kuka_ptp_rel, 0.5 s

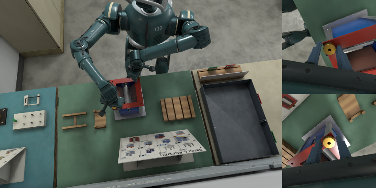R joints 106 20 -96 66 -76 96 -128, 558 -116 210, 0 0 -100, -11 -99 0, 36. L joints 134 7 -115 101 -47 70 149, 365 -22 209, 0 1 -100, 96 -29 0, 36. Torso joints 406. Base. Camera 840 71 1209, -35 -5 -93, -14 99 0

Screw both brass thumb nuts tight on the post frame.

R: PTP_REL {A1 0.12, A2 -0.07, A3 -0.26, A4 -0.10, A5 0.21, A6 -0.11, A7 4.53}
R: GRIP(0.0)
L: PTP_REL {A1 -0.95, A2 0.34, A3 0.83, A4 -0.29, A5 -0.76, A6 0.85, A7 -4.12}
L: GRIP(0.0)
